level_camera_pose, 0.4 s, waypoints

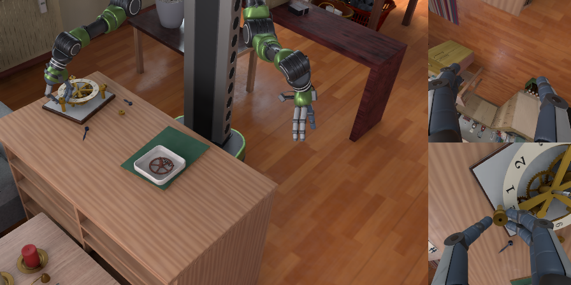R -561 1187 1557, 1 100 1, 76 -1 65, 22, tips 0 -21 146, 12 19 147, -12 18 147. L 348 1016 1205, 15 88 -45, 49 33 81, 126, tips 0 75 145, 12 -74 147, -12 -74 147. Base. Camera 2073, 3 67 74, 100 -4 0
R360797639501600501576499565022t500500500i500500500m500500500 L587754551515588455549533581126t500500500i500500500m500500500 B500500500

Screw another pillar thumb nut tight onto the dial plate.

R360797640500600501595500532001t500512496i500491497m500490497 L587754551515588454549533581126 B500501500
